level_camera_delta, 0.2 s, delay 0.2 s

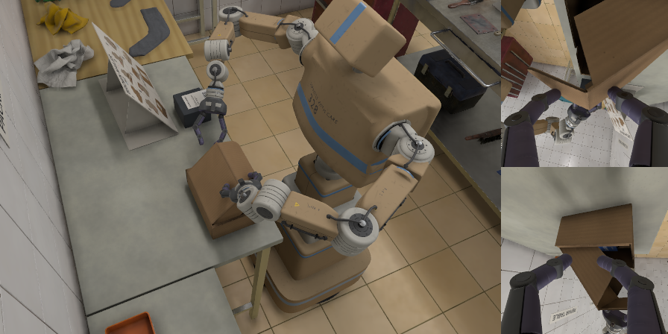R -91 1068 903, -10 64 -76, 99 10 -4, 32, tips 0 -24 146, 0 24 147. L 12 1012 705, -16 65 75, -90 22 -39, 61, tips 0 39 146, 0 -39 147. Base. Camera 1189, 4 80 60, 100 -5 0

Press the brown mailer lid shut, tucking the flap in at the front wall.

R482505472513470495501t500500500i500500500 L500500500500500500499t500500500i500501499 B500500500
